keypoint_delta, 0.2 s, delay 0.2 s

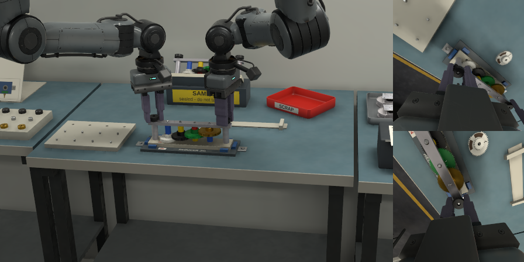R 44 609 1501, 0 100 0, 45 0 89, 23. L -135 609 1541, 0 100 1, 96 0 29, 23. Base. Camera 693, -2 39 92, 100 4 0

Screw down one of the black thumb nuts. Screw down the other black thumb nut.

R499500499486500532514500466 L500499501486500466513500531 B500500500
